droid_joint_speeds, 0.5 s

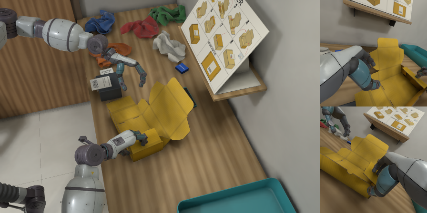R joints 56 34 -54 130 3 -71 52, 624 18 83, 35 17 -92, 88 28 39, 58, tips 21 20 153, 30 100 155, 6 97 155. L joints 63 76 -49 109 101 -28 27, 690 316 141, 2 -71 -70, -100 1 -4, 57, tips 22 -19 153, 30 -96 154, 6 -96 154. Torso joints 443. Base. Camera 549 -699 1239, 16 61 -78, 96 -26 0

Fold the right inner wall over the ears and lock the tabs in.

[0.00, 0.00, 0.00, 0.01, 0.00, 0.00, 0.00, 0.53, 0.000, 0.000, 0.000, 0.000, 0.000, 0.000, 0.000, 0.000, 0.000, -0.11, -0.46, 0.36, -0.82, 0.76, -0.57, -0.90, 0.52, 0.000, 0.000, 0.000, 0.000, 0.000, 0.000, 0.000, 0.000, 0.000, -0.002, 0.000, 0.000, 0.000]
